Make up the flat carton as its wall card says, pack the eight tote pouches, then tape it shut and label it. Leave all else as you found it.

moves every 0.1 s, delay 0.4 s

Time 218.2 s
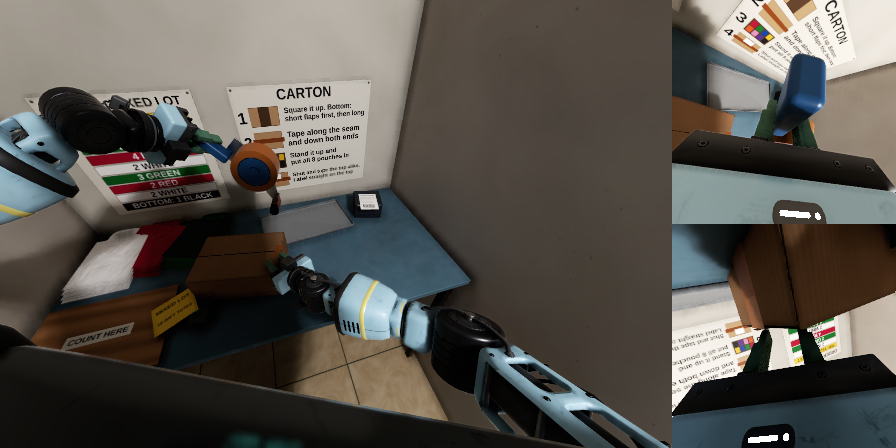C541 R455634360434526570428500431036e555597283 L431552378539548579574433503021e364550276 E509541

R537503503
R538503503e532495499
R538503503
R538503503
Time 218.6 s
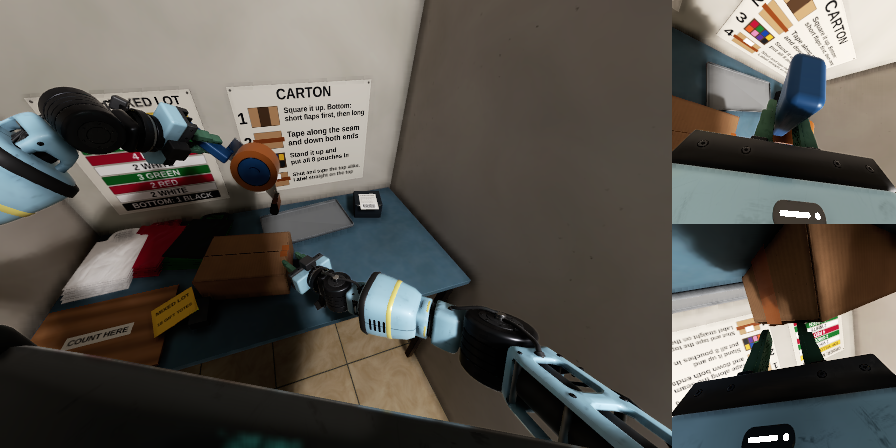C541 R468634361434527570428500431036e567598283 L431552378539548579574433504021e364550276 E509541

R539503502500501499500
R539503502
R538503503
R538503503
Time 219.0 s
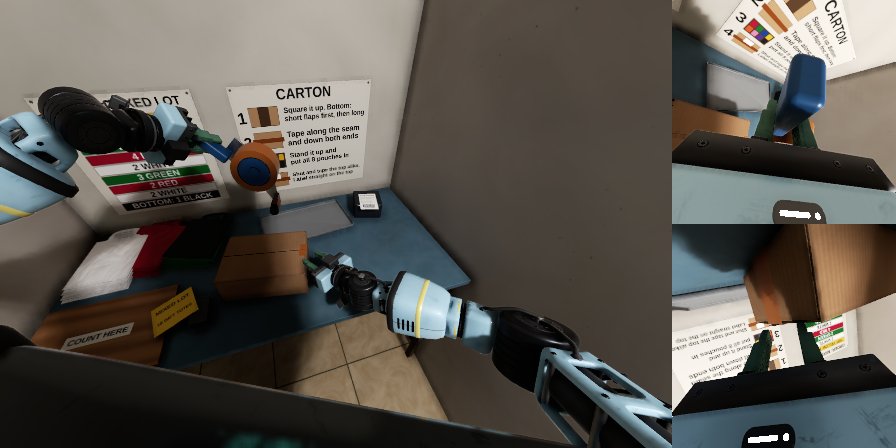C541 R484634362433527570428500431036e581597281 L431552378539548579574433504021e364550276 E509541

R538503503
R538503502499501499500
R539503503
R539503503
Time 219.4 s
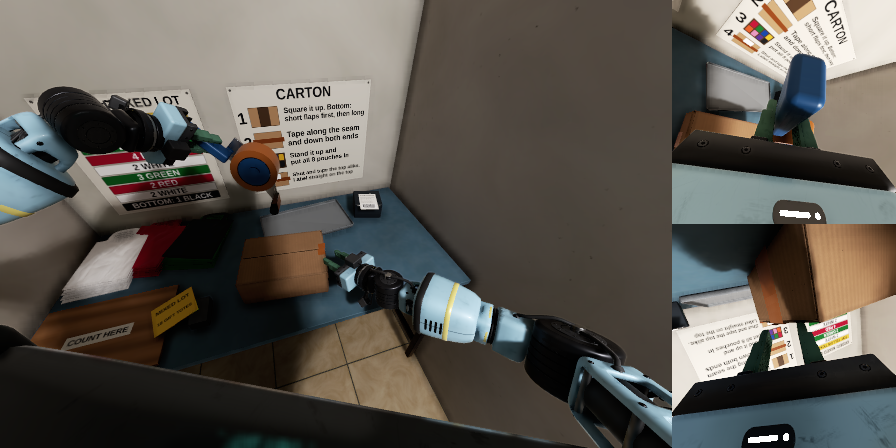C541 R501634363434526570427500431036e592597276 L431552378539547579574433504021e364550276 E509541

R536503502
R523503501
hold
hold
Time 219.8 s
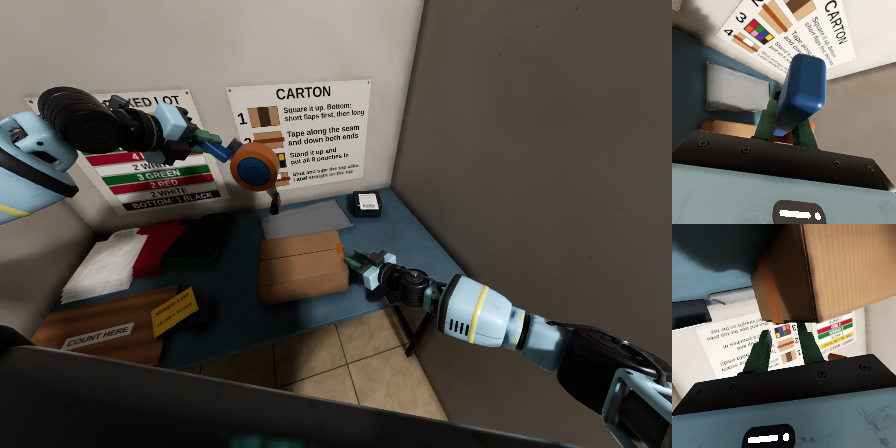C541 R515634364434527570427499432036e601596271 L431552378539547579574433504021e364550276 E509541

hold
hold
R501493501
R501483501
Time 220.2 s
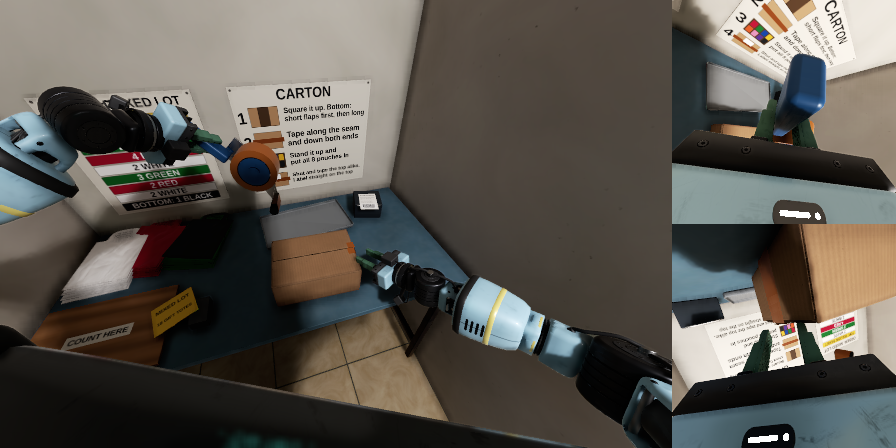C541 R520634364434527570427499432036e604596269 L431552378539547579574433504021e364550276 E509541

R501475501
R500477499
R500485499
hold
hold
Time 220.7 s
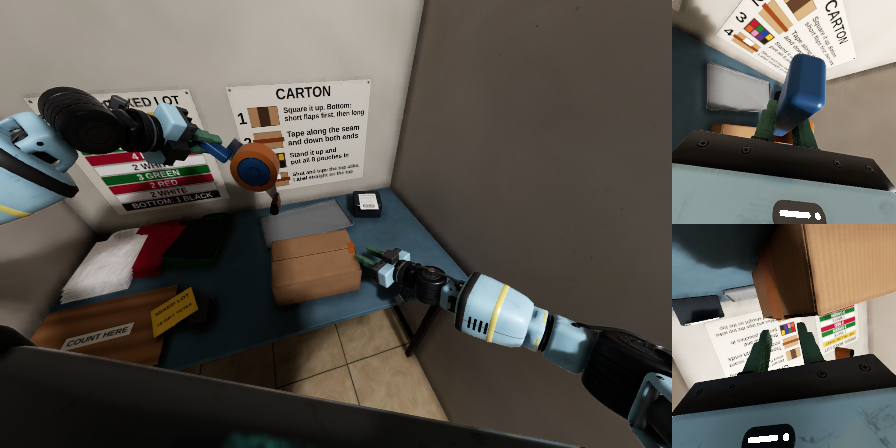C542 R521629364435527571427500432036e607589272 L431552377539547579574433504021e364550276 E509541

R500500500
R498500500500501500494 L505500500500499500500
R491500498501504500500e495498505 L527506501501498504500
R482499496501508500500e490500508 L551513502502497509500
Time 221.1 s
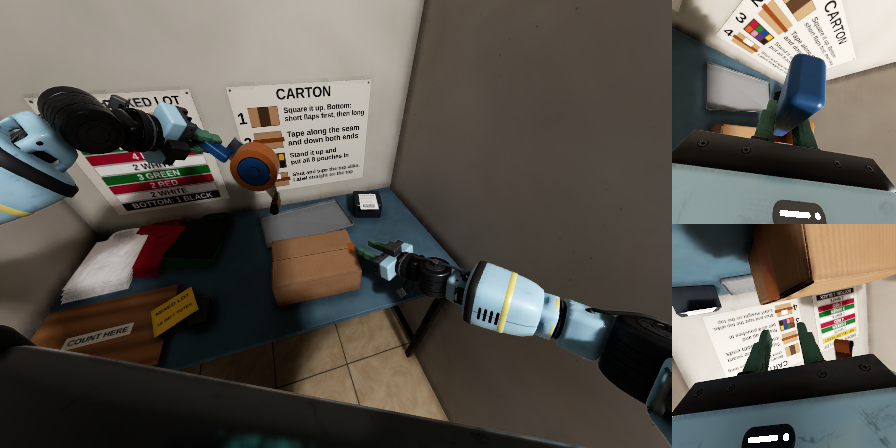C541 R521624364435528571427500432036e609586273 L431552377539548579574433504021e364550276 E509541

R479499495501510500500 L564515503502497511500
R479500494500510500500 L566513504501497511500
R480500494500509500500 L564512503501496510500
R479499494500509500500 L564513502500496509500
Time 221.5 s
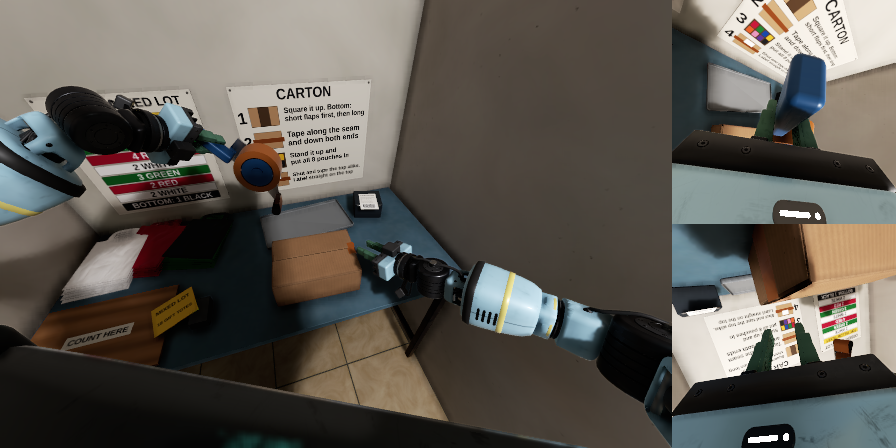C541 R518624364438527573424501435030e607586275 L438554378534549580578437505021e369552284 E509541

R479500494501510500500 L563513503499497508500
R479499494501510500500 L564513503499497508500
R479500493501510500500e475511505 L564515502498497509500
R479499493501510501500e473510505 L563517501497497509500
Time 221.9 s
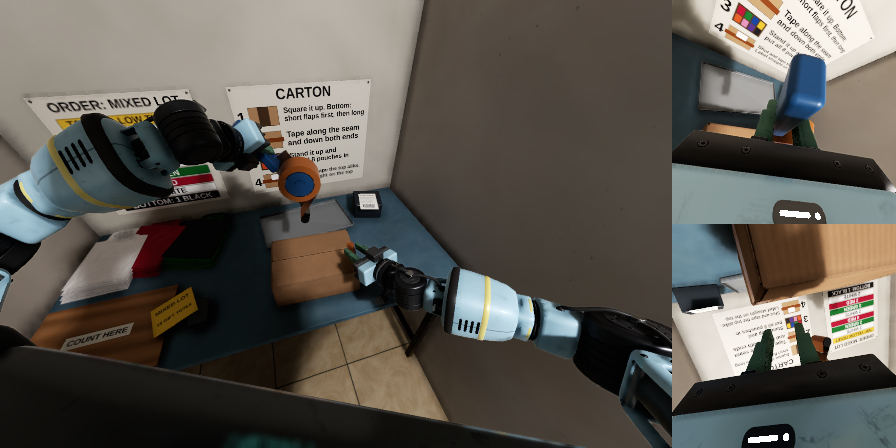C541 R509624361449527582415501447030e599589278 L465560379520552583587452509021e390554304 E509541

R478500493501510501500 L562520501497498508500
R477500494500510500500 L561523500496498508500
R476500493500511500500 L558528499495498508500
R478499493501510500500 L553529498494498507500
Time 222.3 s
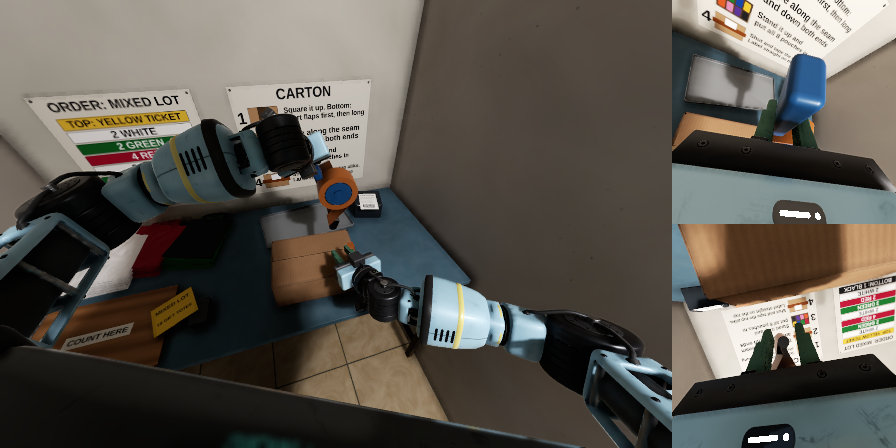C541 R500624359461525589408501460030e589594280 L492566380507556583593465515021e419553317 E509541

R486500495501506500500 L532520498496499504500
R495499498
hold
hold
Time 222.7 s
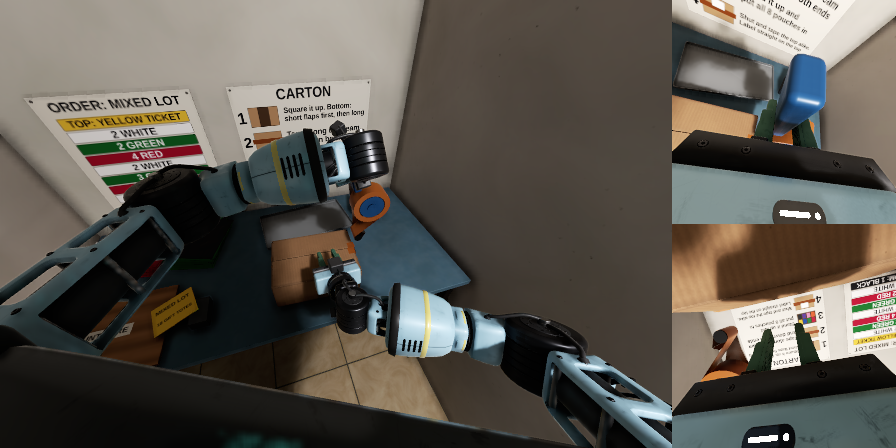C541 R490624356475525594403500474030e574600280 L518577380496561579596479521021e449554318 E509541

L500500500
hold
hold
hold
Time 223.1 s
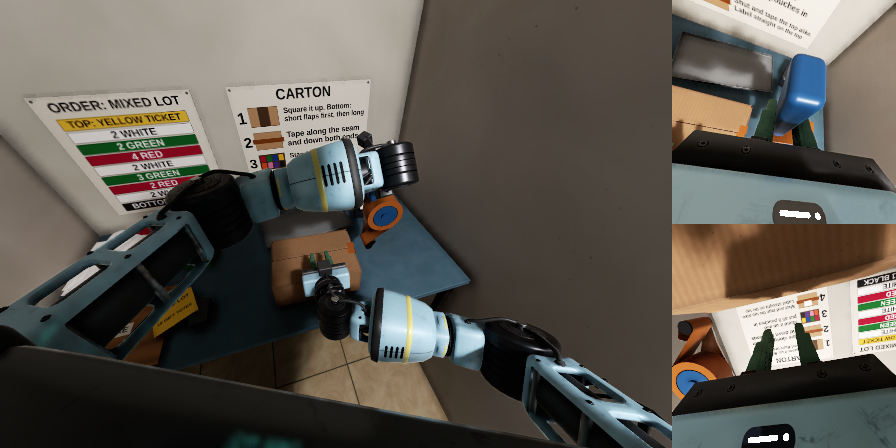C541 R488623355479524595403501478030e572600280 L523581380494563577596482522021e452554317 E509541

hold
R501500500
Le504515498
Le507527496
L501499500501500500500e510539493
Le515551489
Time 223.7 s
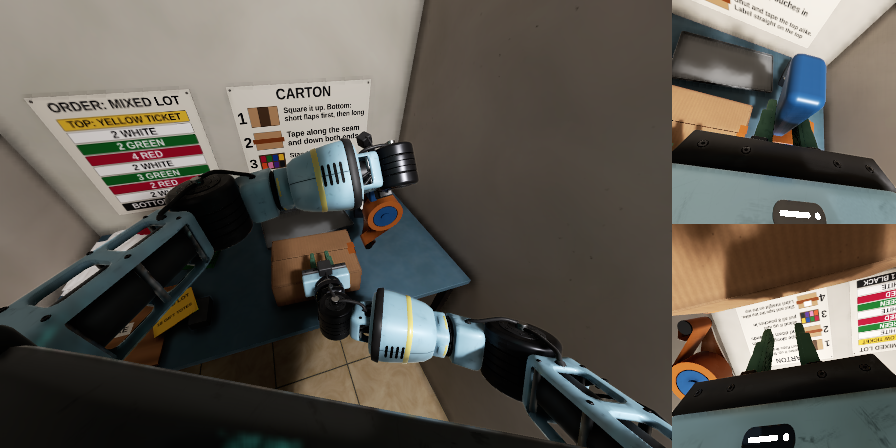C541 R488623355478524595403501478030e573600280 L524581380494563577596482522021e452555317 E509541

Le514541489
L499497500e512527490
L500500498500500500500e514526488
Le516524487
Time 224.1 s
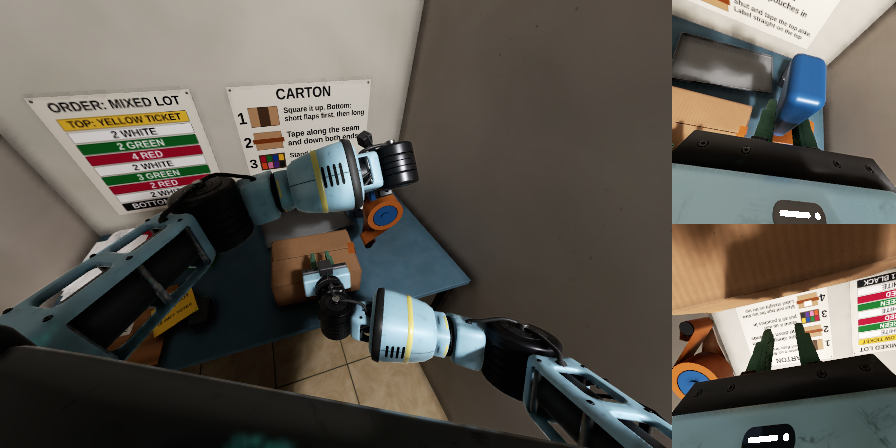C541 R488623355478524595403501478030e573601280 L524581380495563577596482521021e455566315 E509541

Le517521487
L501499499e517520486
Le519519484
Le517514486
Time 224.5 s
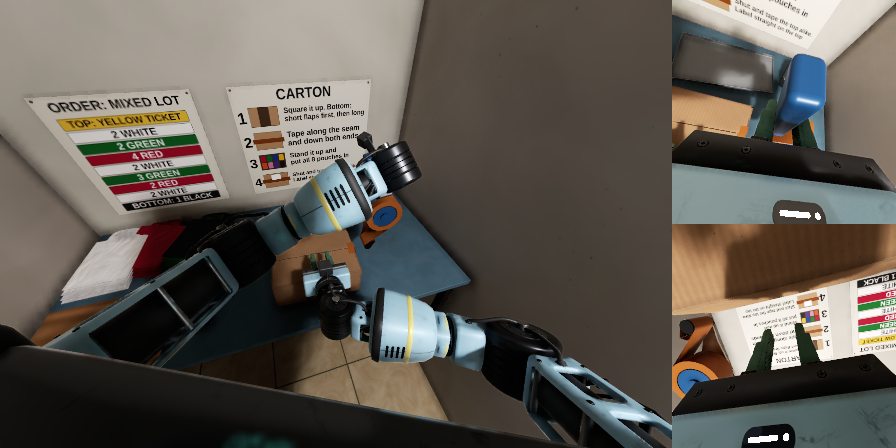C541 R488624355478524595403501478030e573600280 L523581380494563577596483522021e461577310 E509541

hold
hold
hold
R499510500e497502499 L499510499
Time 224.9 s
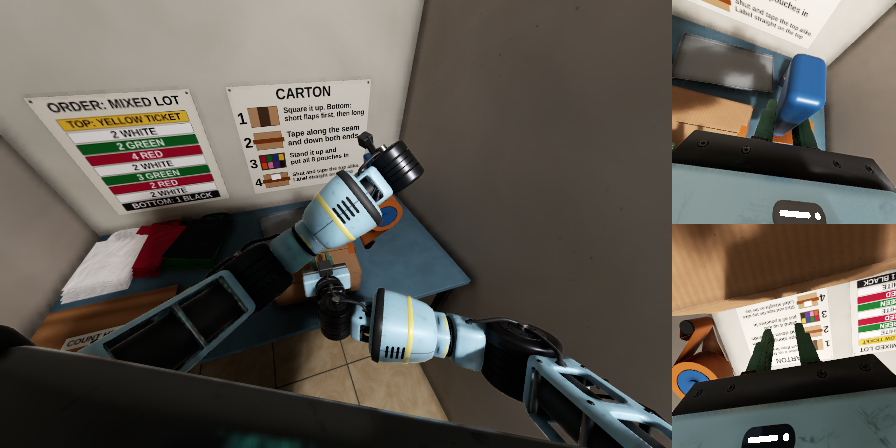C541 R488623355478524595403501478030e573600280 L523581380494564577596483522021e468584303 E509541

R498520501501501501500e494505497 L499520498500500500500
R498522501 L498526498500500501500
R499517500 L498524498
R500514500 L498523498500500500500
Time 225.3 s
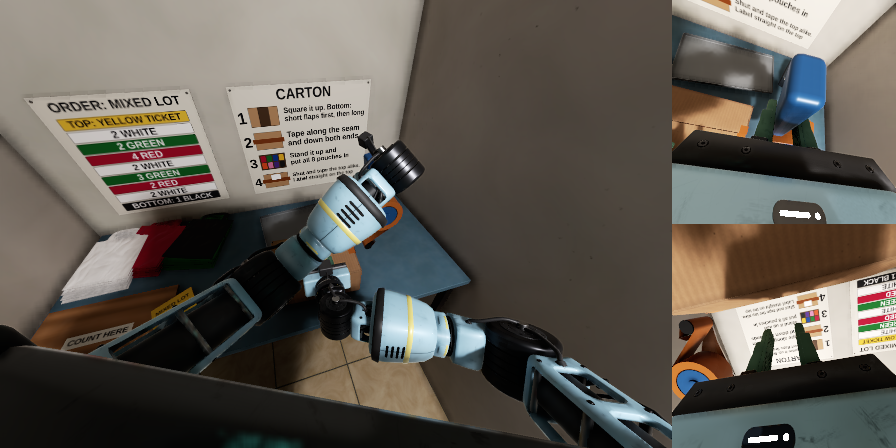C541 R488624355478524595403501478030e572601280 L524581380494563577596482522021e469586303 E509541

R500513499 L498522497
R500507500 L499513498
R501506499 L500505499500501500500
hold
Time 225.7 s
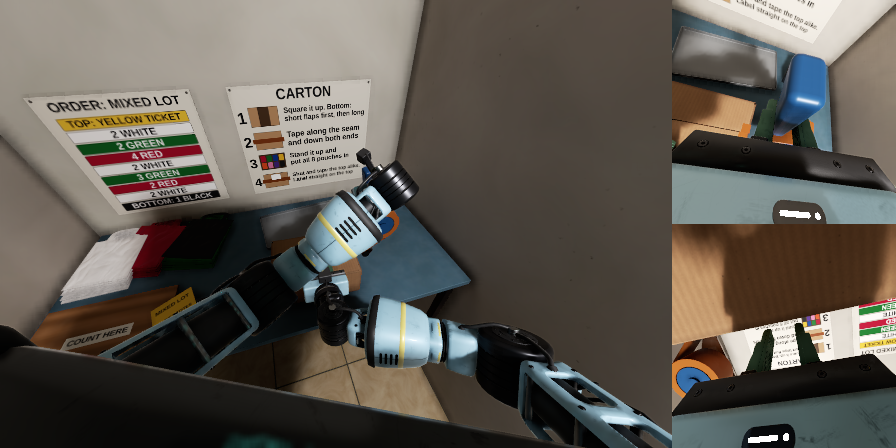C541 R487632356479523595402500479030e570604278 L523592379493563577596483522021e466592300 E509541

hold
hold
hold
L500497501
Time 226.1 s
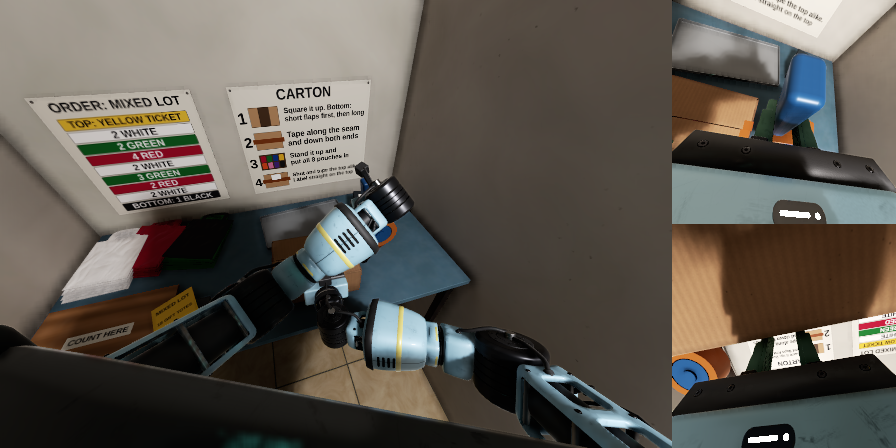C541 R487634356479522595402500478030e569604278 L522597379493564577596484521021e465594300 E509541

hold
L501497501
hold
L500498500
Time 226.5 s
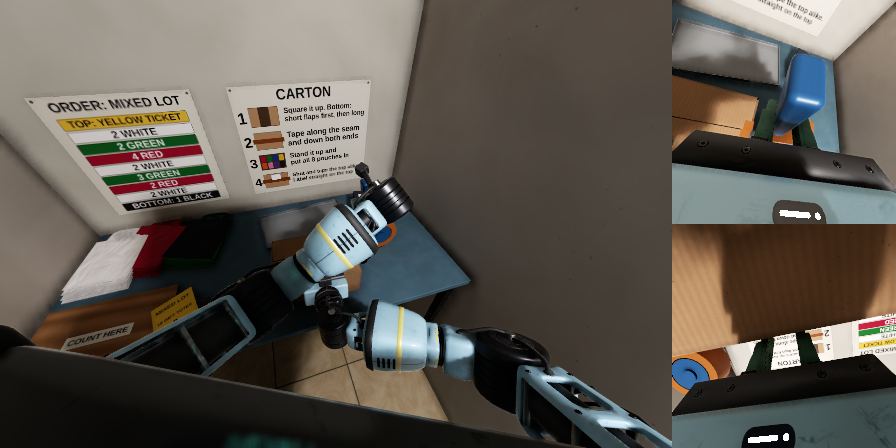C541 R487634356479521595402500478030e569604277 L522597379493564577596484521021e465593300 E509541

hold
R501507500 L497499499500500501500
R501510500 L492500499500500503500
R501511500 L488501498499500504500
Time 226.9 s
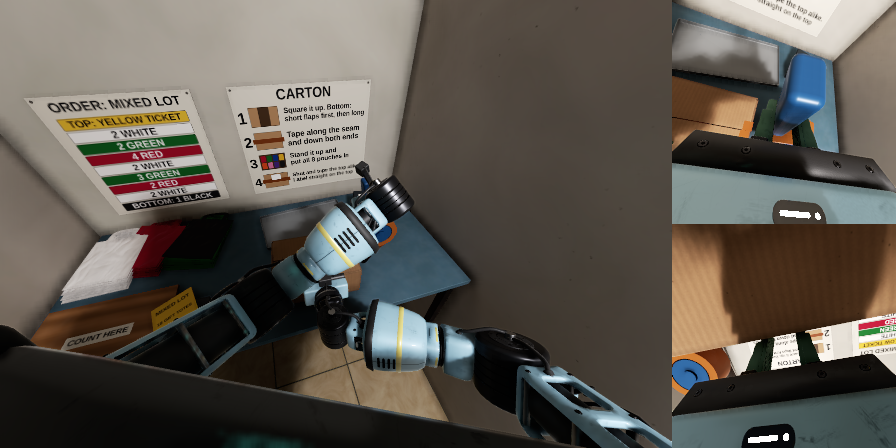C541 R487634356479521595402500478030e569604277 L522597379493564577596484521021e465593300 E509541

R502511499 L487502498499500505500
R502511499 L489501499499499504500
R502511499497500499500
hold
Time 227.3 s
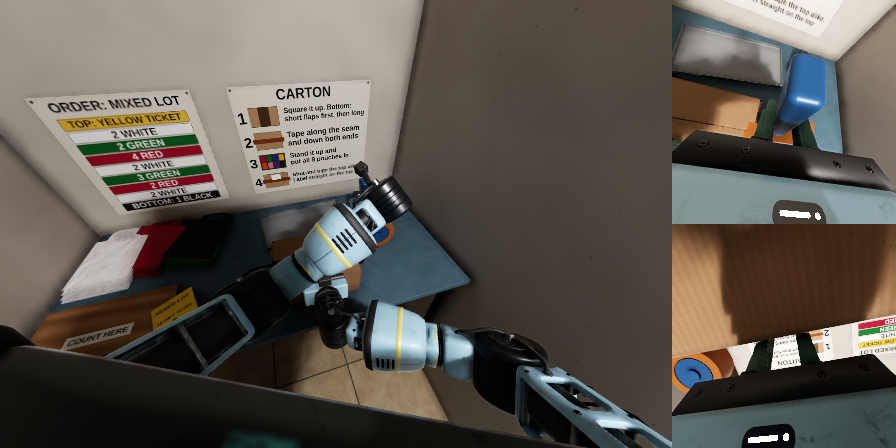C541 R487634356479520596402500478030e569605277 L520597379491564576597488521021e464594300 E509541

hold
hold
L490493499501500499500
L483486497501500495500
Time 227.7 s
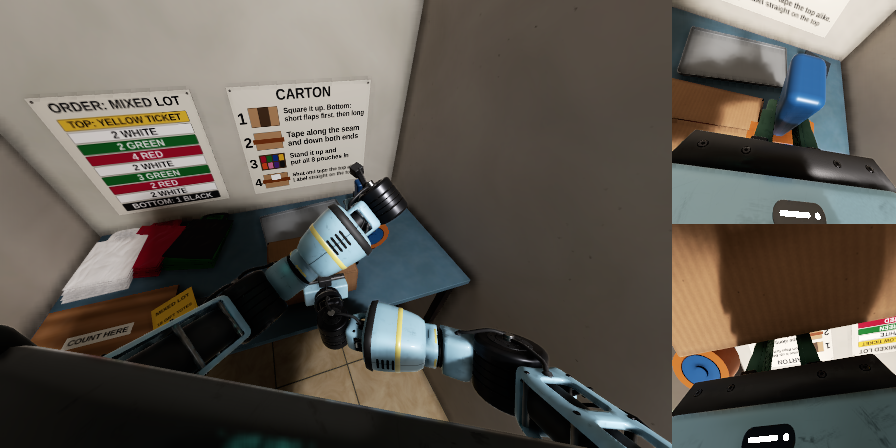C541 R487634356478520596402500478030e569605277 L517598379490564576597489522021e462595300 E509541

L479482497502500494500e485508499
L479482497502500494500e486508498
L476486496502500491500
L473489494503500487500
L471492494504499486500
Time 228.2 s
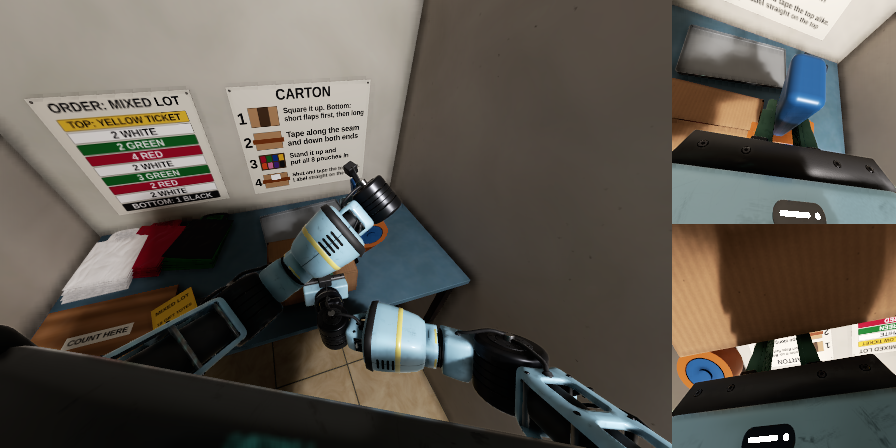C541 R487634356478520596402500478030e569605277 L513594378495563577596482522021e457598300 E509541

L470494494504499486500
L465499493503500486500
L459504491503500486500e467524476
L458507491502500489500e468521475
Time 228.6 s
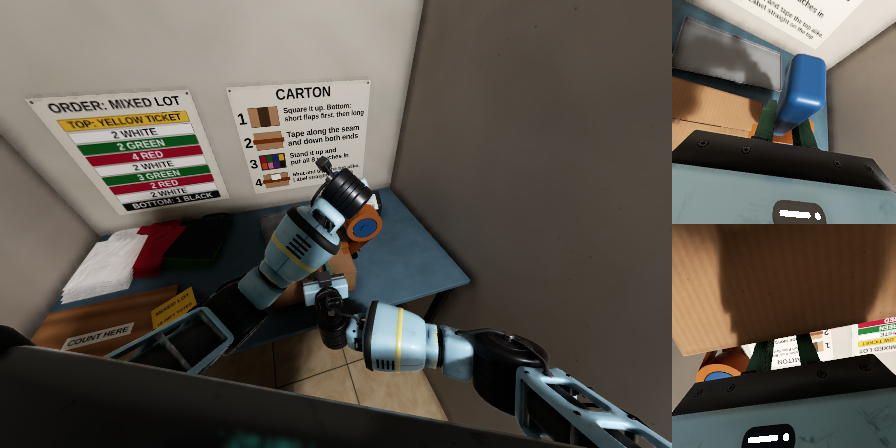C541 R487634356478520596402500478030e569605277 L503589375506560580591464520021e447605296 E509541

L461509492502499494500e470515478
L463508493501499495500e472512480
L464510493501500495500e473511478
L464510493501500496500
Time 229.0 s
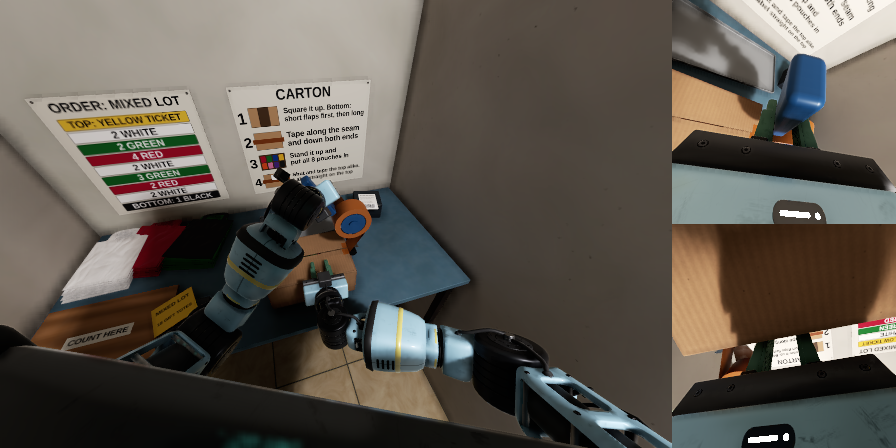C541 R487634356478520596402500478030e569605277 L488589372520552583579442517021e434615286 E509541

L466509493500499497500
L478507496499499500500
L491504499499500502500
L498503501
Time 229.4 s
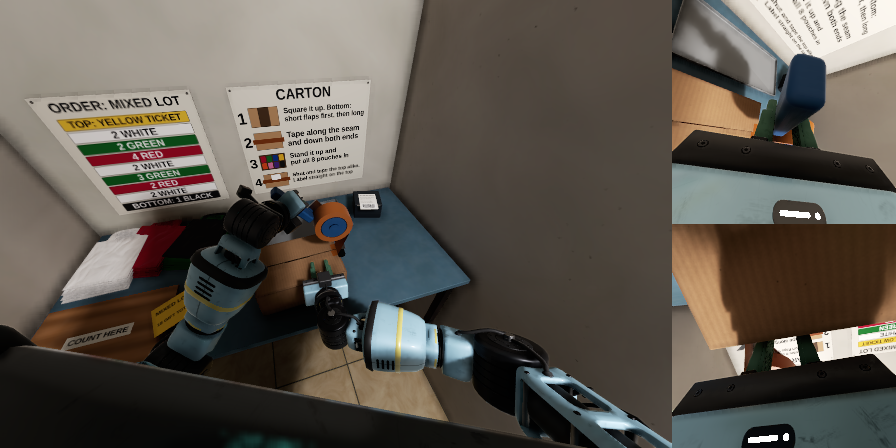C541 R487634356478520596402500478030e569605277 L473592369526546585571431515021e422620276 E509541

hold
hold
L499500498499496503500
L500497494499492502500
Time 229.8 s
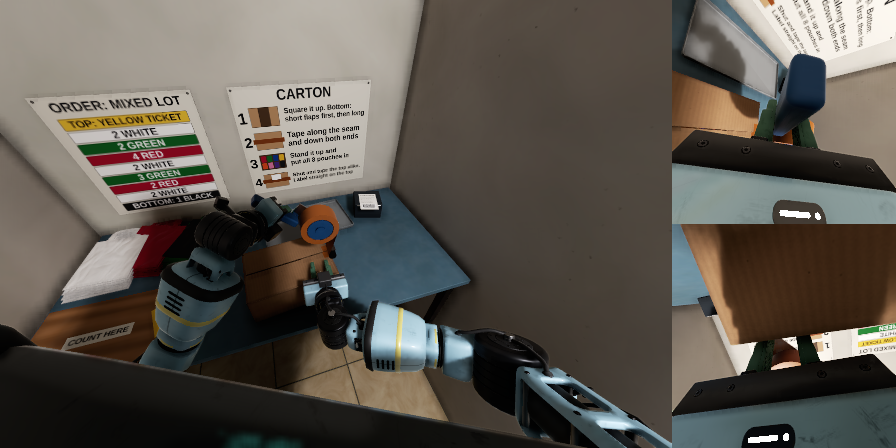C541 R487634356478520596402500478030e569605277 L466594367528544585568428515021e417621272 E509541

L500494492499490501500
L499493492500491499500
L493496493501494498500
L486501494501498497500e494505487
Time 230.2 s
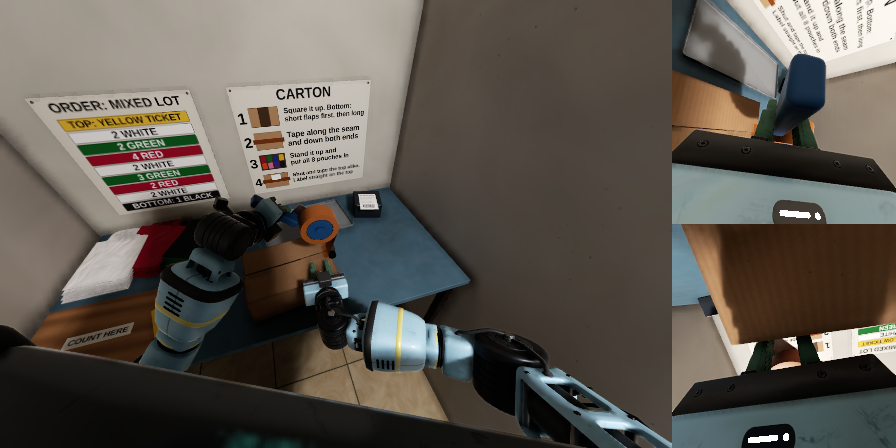C541 R487634356478520596402500478030e569605277 L466594366525544586567428518021e420622272 E509541

L480504494e487504485
L479506494e485503486
L482505495499500501500e486501489
L485504496499500503500
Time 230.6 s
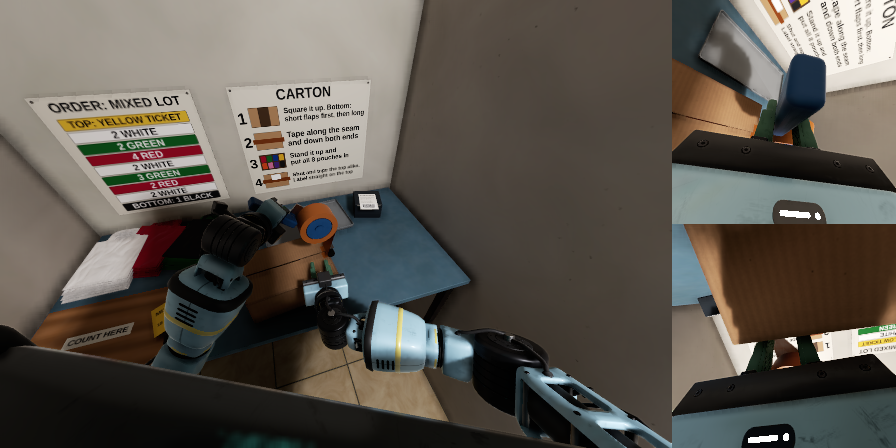C541 R487634356478520596402500478030e569605277 L463592362515544588564428525021e421623270 E509541

L487504496498500505500
L487505497
L491505499
hold
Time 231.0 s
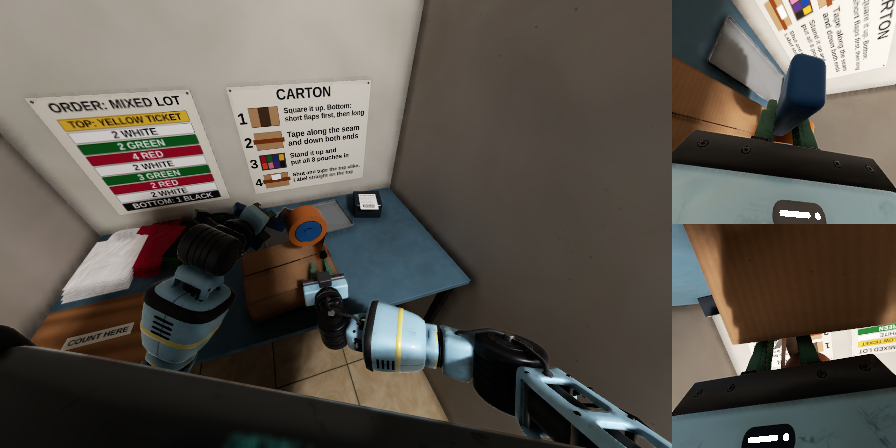C541 R487634357478520596402500478030e569605278 L456593360517543589563426524021e415624265 E509541

hold
hold
L486506496
L473507491498499503500e481499485
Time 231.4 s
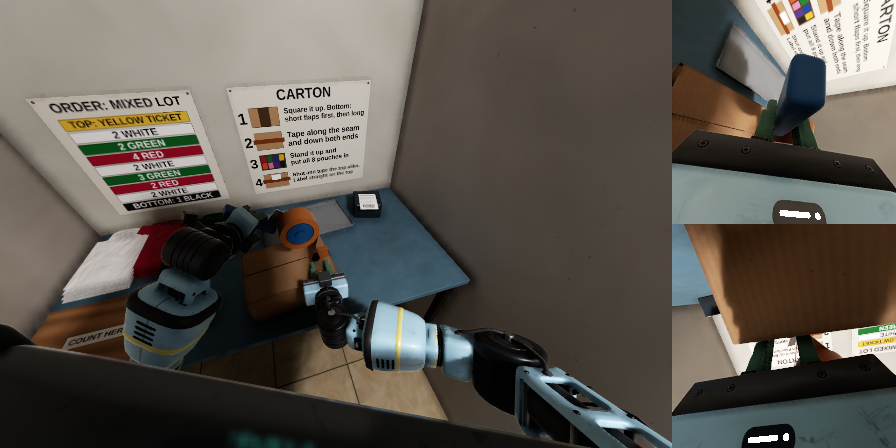C541 R487634357478520596402500478030e569605278 L452593358517543589563426523021e413624263 E509541

L466507488498499503500e478498480
L466507488498499503500e478497479
L466507488498499503500e477495478
L467508488e478494477
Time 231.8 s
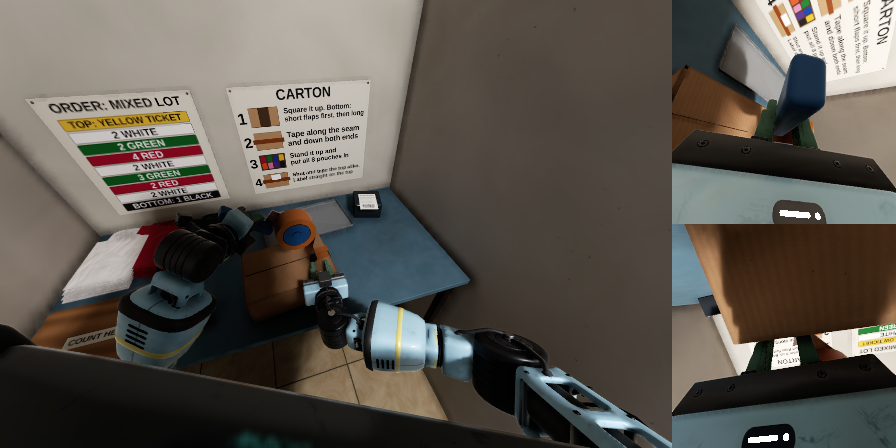C541 R487634356478520596402500478030e569605277 L446594356517542589562425523021e408624259 E509541

L466507488498499503500e479493476
L466508489
L466508488498498503500
L466508488
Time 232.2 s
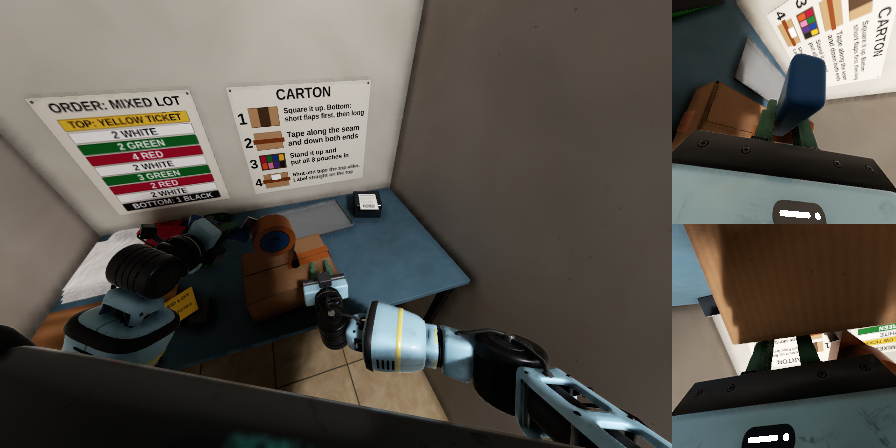C541 R487634356478520596402500478030e569605277 L432594350518541589560424523021e399623247 E509541

L466508488498499504500e487491475
L466508489498499504500
L466508489498498504500
L466508489498498504500
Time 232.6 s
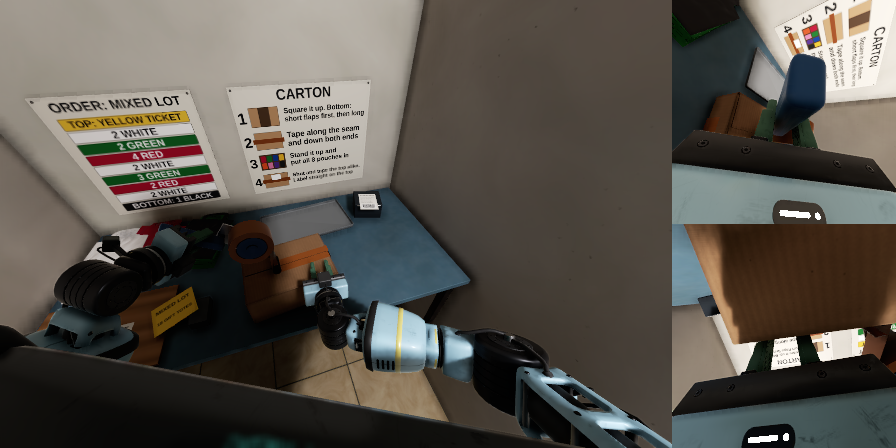C541 R487634356478520596402500478030e569605277 L417595343519539590558422522021e392619235 E509541

L468508490498498503500e493491481
L472508491498499502500e497494484
L474509492499499500500
L475511493500499498500
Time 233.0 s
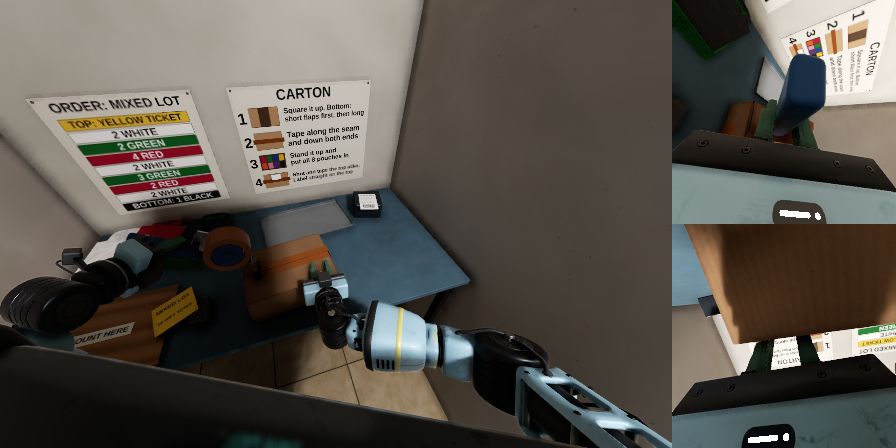C541 R487634356478520596402500478030e569605278 L405596339519538590556420522021e388616224 E509541

L478512493502499496500
L481513493503499494500
L489516496502499495500
L499516500
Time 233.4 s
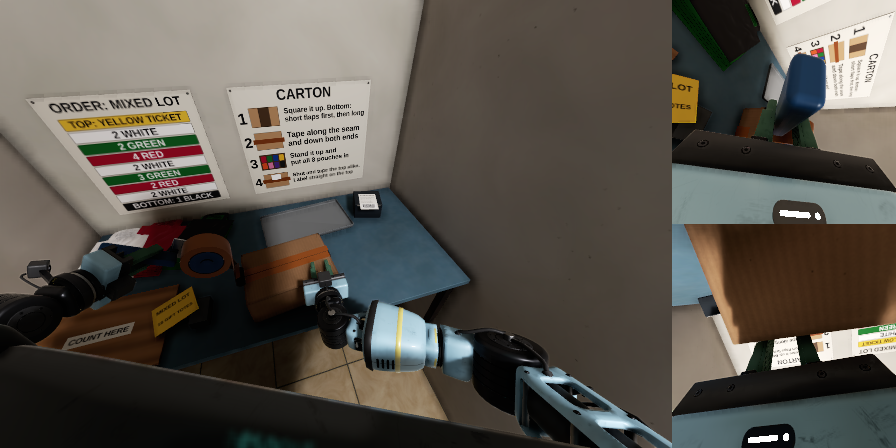C541 R487634356478520596402500478030e569605277 L395600334519539590555420523021e387613216 E509541

L506511503501500497500
L509506504502500496500
L509503505502500496500
L509504505501500496500e508507504
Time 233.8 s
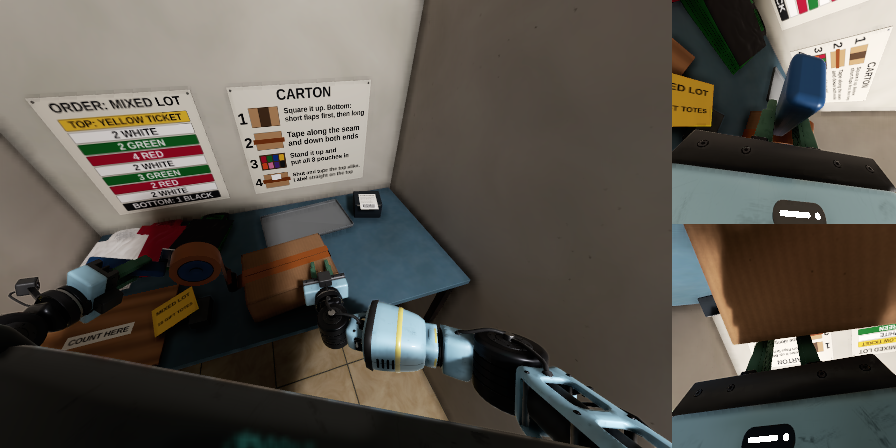C541 R487634357478520596402500478030e569605277 L390606333520535591550416521021e390613211 E509541

L506507503501501496500e508506501
L504512502
L502515501501500497500
L502515501
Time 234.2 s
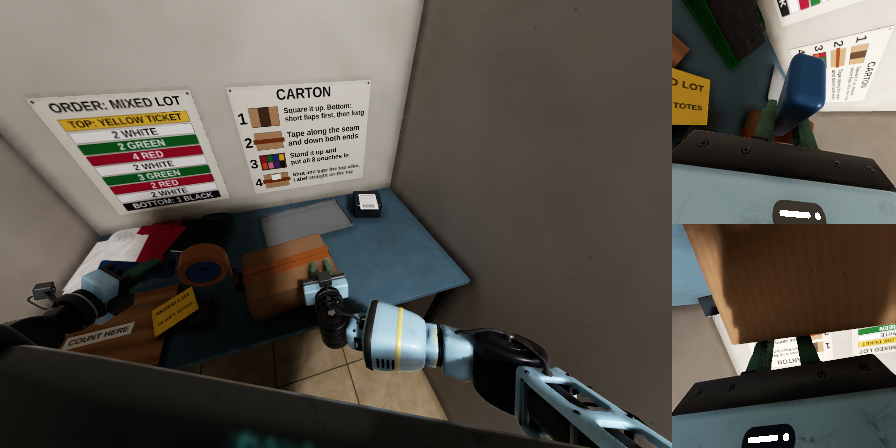C541 R487634357479520596402500478030e569605277 L393608334521533592548415520021e392615212 E509541

L502509501
L502503501
hold
hold
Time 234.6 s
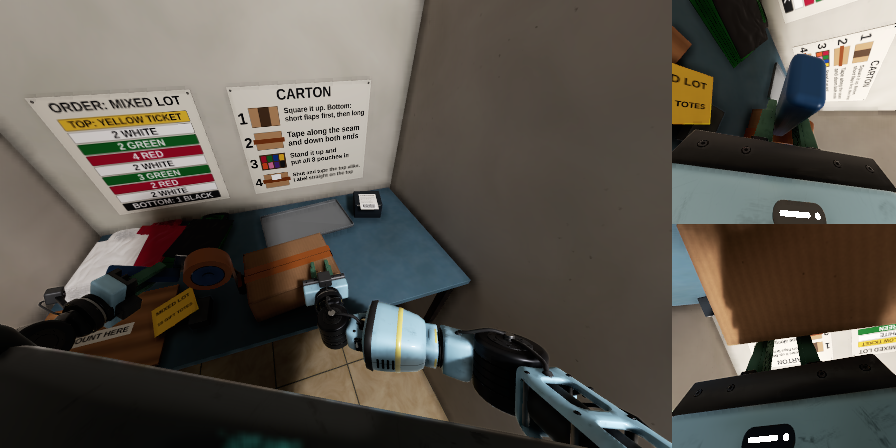C541 R487634356479520596402500478030e569605277 L393614334522533592548414519021e395616210 E509541

L512490506498500504500
L521480510495501510500
L525476511495501513500e493503527
L524480511495500512500e494504529
L523483510496500511500e493501530
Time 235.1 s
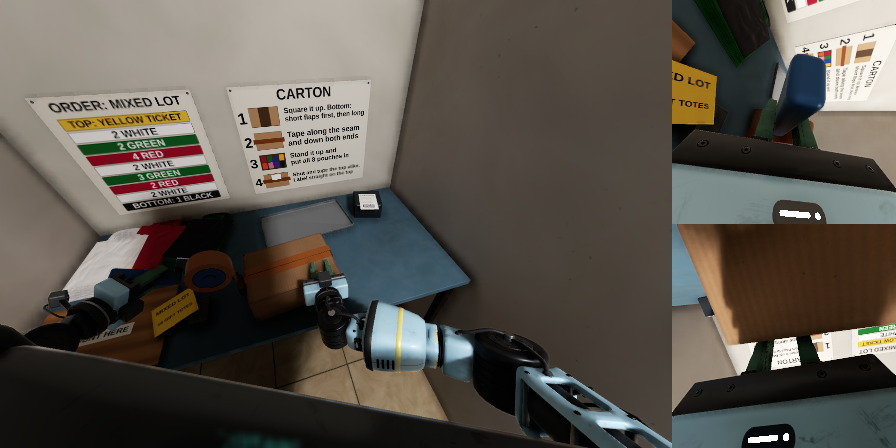C541 R487634356479520596402500478030e569605277 L394615334521533592548415520021e394616211 E509541

L520485509496500509500e493500529
L513490506499500505500
L506496504
hold
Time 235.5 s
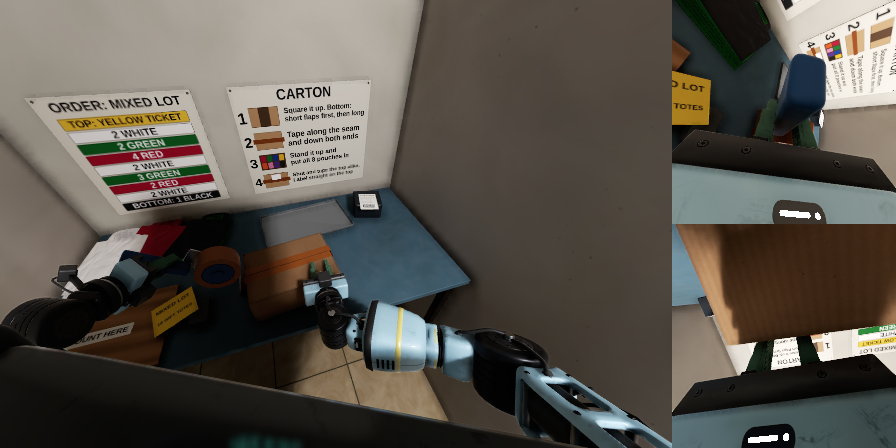C541 R487634356478520596402500478030e569605277 L403606337512547588567431528021e390617223 E509541

hold
R502497500 L484492494
R502482500e507491508 L468483487501500496500e486487484
R501467501e508486511 L465469486502499495500e483485491
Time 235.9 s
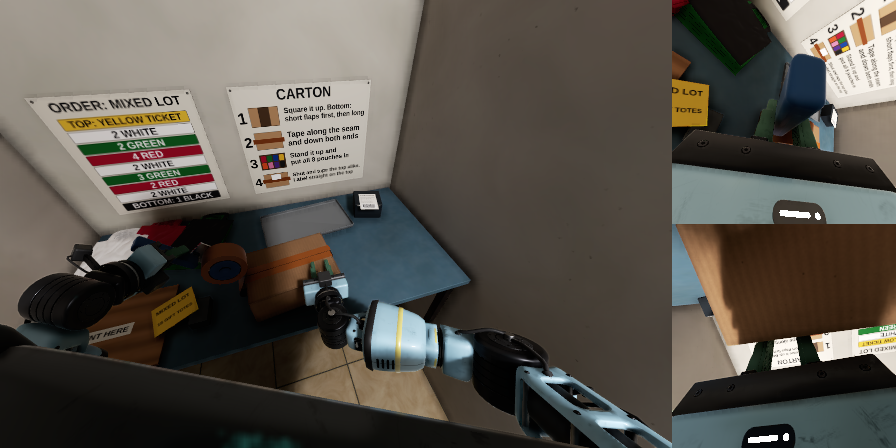C541 R487634356479520596402500478030e569605277 L407603339507550586573439530021e389617228 E509541

R499467499e506486509 L473461489503499495500e485487501
R500481499 L485472494502499496500e491492503
L495489499e497498502
L500499501e501501501
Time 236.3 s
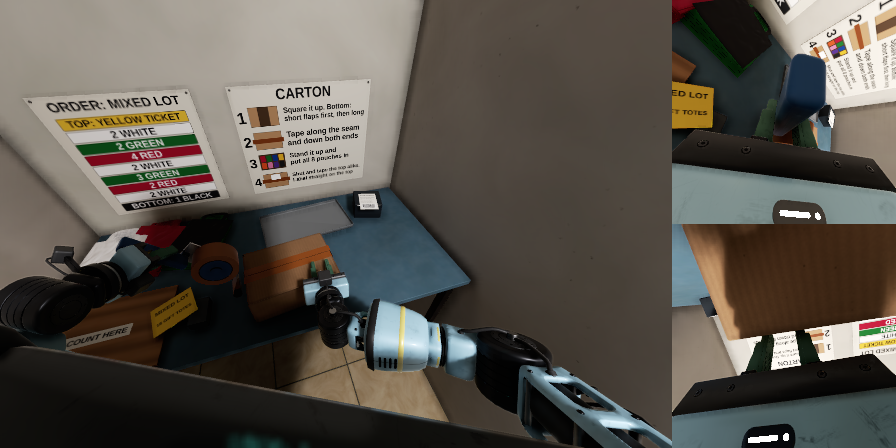C542 R487628355479522595402500478030e571601279 L398599335510550586571436529021e383612223 E509541

L501500500e501501500
Le501501499
R500501499
R500500501 L500496503501499498500
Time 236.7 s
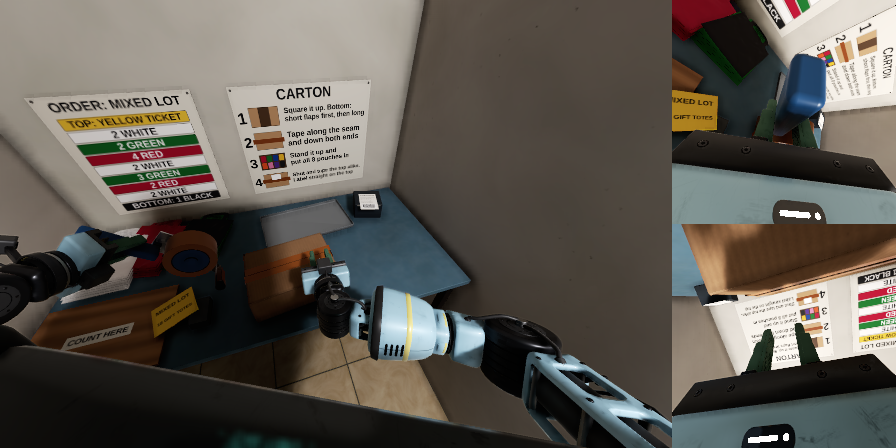C541 R487622356479523595402500478030e572600281 L393589333511548587568433528021e381610224 E509541

R499501509502499503500 L499477519503493493500
R498502517503498507500 L499457536505487486500e489491556
R499502519504497509500 L499448545506482481500e490487569
R500502516504497509500 L500450545507479479500e496484568
